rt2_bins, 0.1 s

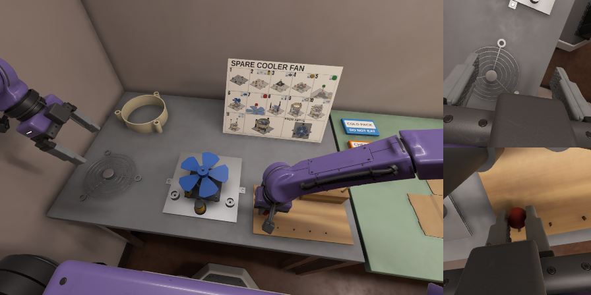R 353 -102 44, 0 1 -100, -2 -100 -1, 23. L 384 395 273, 6 -37 -93, -99 -17 0, 94. Base. Head 8 54. Camera 123 10 681, 58 8 -81, 13 -99 0

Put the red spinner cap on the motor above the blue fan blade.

0 132 139 142 128 128 119 215 128 128 128 128 128 128 0 128 128 128 128 128
